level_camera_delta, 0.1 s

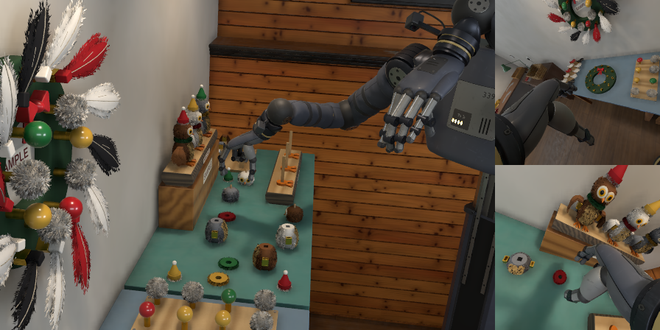R 3 634 1532, -3 100 -7, -92 0 38, 67, tips 15 6 125, 24 88 125, 6 88 125, -10 40 66, -21 39 60. L 280 293 904, 0 100 0, 79 0 62, 96, tips 15 12 123, 21 -106 124, 4 -106 125, -13 -107 122, -28 -104 102. Base. Camera 775, 2 37 93, 100 -5 0

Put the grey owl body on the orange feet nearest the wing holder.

R479515447503484499499t500500500i500499500m500500500r500500500l500501500 L500500500500500500500 B500500500
